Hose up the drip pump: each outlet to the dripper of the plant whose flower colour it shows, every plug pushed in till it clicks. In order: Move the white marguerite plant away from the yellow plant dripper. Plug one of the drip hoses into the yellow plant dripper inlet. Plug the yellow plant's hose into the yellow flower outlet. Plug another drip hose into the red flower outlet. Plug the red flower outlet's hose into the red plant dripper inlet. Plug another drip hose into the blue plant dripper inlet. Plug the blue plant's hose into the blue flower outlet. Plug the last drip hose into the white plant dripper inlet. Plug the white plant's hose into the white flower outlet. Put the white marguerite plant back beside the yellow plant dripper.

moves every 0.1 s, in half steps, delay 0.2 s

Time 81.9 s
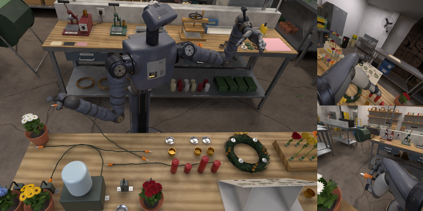C545 R360731474445583507481480596003t518534607i518559609m506545562r490543556l478542551e449749468 L623629493455540420419520556096t515512623i521394624m504394625r487393622l472396602e626694565

R474500536500514500500
R480500530500512500500t504524482i506476481
R484500522500510500500t503520486i505479485m500500499r500501499l501500499
R490500512t502516489i504483488m500501498l500500499
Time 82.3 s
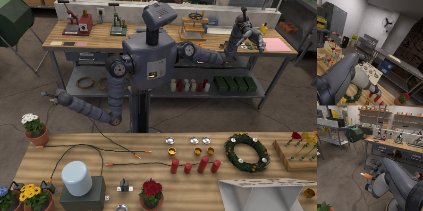C545 R355731481446583512491480597003t518533607i518558609m506545562r490543556l478542551e445747463 L623629493455540420419520556096t515512623i521394624m504394625r487393622l472396602e626694565

Rt501512492i503486492m500501499
hold
Rm500499501l501500501
hold
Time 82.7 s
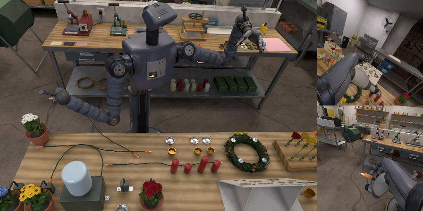C545 R354731482446583513493480598004t518533607i518558609m506546561r490544555l477542550e444747463 L623629493455540420419519556096t515512623i521394624m504394625r487393622l472396602e626694565

hold
hold
R506502488500496500500
R514504476496492500500
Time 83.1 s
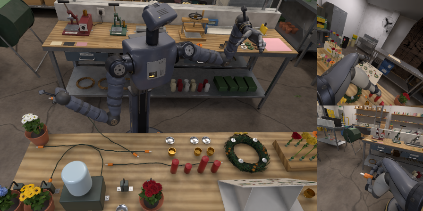C545 R354731482446583513493480598003t518533607i518558609m507545562r490544555l478542550e444747463 L623629493455540420419520556096t515512623i521394624m504394625r487393622l472396602e626694565

R520508466494490498500
R526510454492486498500e532500496
R532514440488480498500t501512493i503486491m500500501r499499501e542500496
R539516430486478496500e552498494
